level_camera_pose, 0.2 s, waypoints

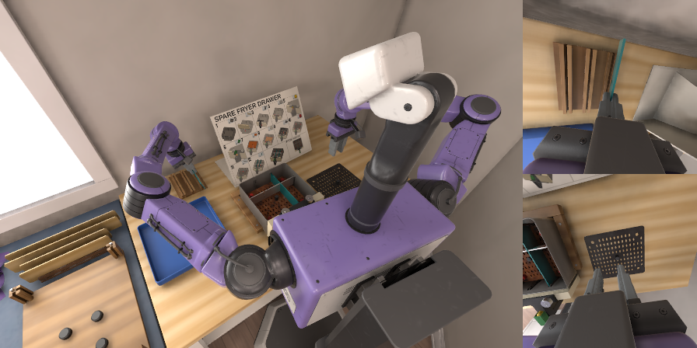R 277 623 720, 0 100 0, 84 0 55, 28. L -285 728 722, 23 96 15, 81 -28 52, 2. Base. Camera 796, 0 72 69, 100 1 0
R569656430500600500584500555028 L429682431523596515581472552002 B500500500

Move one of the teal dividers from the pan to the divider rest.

R569656430499600500584501554028 L428686431523596515581472552000
